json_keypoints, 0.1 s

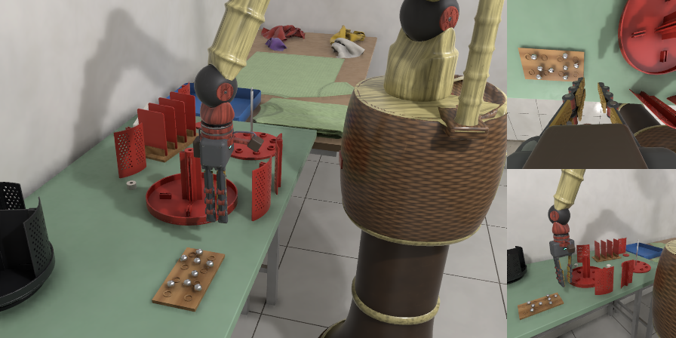R 492 280 107, 0 -1 -100, -12 -99 1, 28. Base. Camera 376 1228 699, 4 -89 -46, -100 -5 1
{"arm": {"points": [491.9, 281.3, 227.2, 494.7, 303.7, 107.0, 489.0, 256.5, 107.4]}, "base": [0.0, 0.0, 0.000]}

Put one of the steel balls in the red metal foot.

{"arm": {"points": [502.5, 337.2, 212.2, 505.3, 360.5, 92.1, 499.1, 313.3, 92.3]}, "base": [0.1, -0.3, 0.000]}
